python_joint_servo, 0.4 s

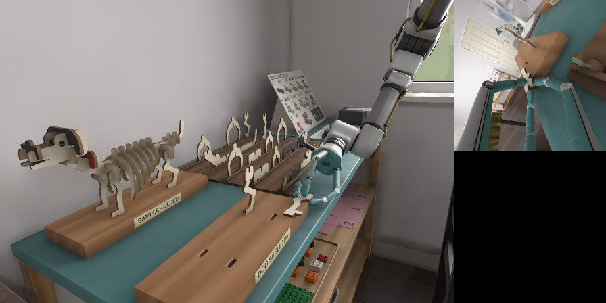R joints -24 57 -38 97 -2 35 -157, 334 -179 30, 51 82 -28, -15 -23 -96, 12, tips 0 -15 200, 9 5 200, -10 6 200. Torso joints 515. Base. Camera 471 459 342, 6 -95 -29, -100 -4 -5
arm.servo_j([-0.421, 0.995, -0.670, 1.687, -0.038, 0.603, -2.747])
arm.gripper.move(0.012)
arm.move_thumb(0.000, -0.015, 0.200)
arm.move_index(0.009, 0.005, 0.200)
arm.move_middle(-0.010, 0.006, 0.200)
torso.move(0.515)
base.move(0.000, 0.000, 0.000)

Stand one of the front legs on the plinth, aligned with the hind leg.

arm.servo_j([-0.457, 0.997, -0.621, 1.717, -0.075, 0.592, -2.709])
arm.move_thumb(0.000, -0.016, 0.200)
arm.move_middle(-0.009, 0.006, 0.200)
